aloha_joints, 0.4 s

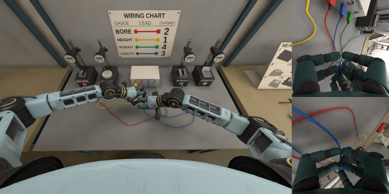R joints 34 40 -64 115 -124 47 140, 411 24 82, 22 69 -69, -26 72 64, 0, tips 19 -7 110, 19 9 109, -19 12 109, -19 -12 109. L joints 59 48 -88 107 -99 28 -22, 462 13 89, 24 -73 -64, 20 -61 77, 1, tips 19 10 106, 19 -7 104, -19 -12 107, -19 12 107. Torso joints 791. Base. Head 0 57. Camera 123 0 618, 54 0 -84, 0 -100 0
[1.033, 0.831, -1.537, 1.859, -1.727, 0.481, -0.382, 0.01, 0.019, 0.010, 0.106, 0.019, -0.007, 0.104, -0.019, -0.012, 0.107, -0.019, 0.012, 0.107, 0.596, 0.698, -1.125, 2.001, -2.167, 0.822, 2.451, 0.00, 0.019, -0.007, 0.110, 0.019, 0.009, 0.109, -0.019, 0.012, 0.109, -0.019, -0.012, 0.109, 0.791, 0.000, 0.000, 0.000, -0.002, 0.999]

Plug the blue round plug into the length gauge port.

[1.033, 0.831, -1.536, 1.859, -1.725, 0.482, -0.383, 0.04, 0.019, 0.012, 0.108, 0.019, -0.010, 0.106, -0.019, -0.010, 0.106, -0.019, 0.010, 0.106, 0.596, 0.698, -1.125, 2.001, -2.167, 0.822, 2.452, 0.00, 0.019, 0.007, 0.097, 0.019, -0.011, 0.091, -0.019, -0.009, 0.090, -0.019, 0.008, 0.090, 0.791, 0.000, 0.000, 0.000, -0.004, 0.998]
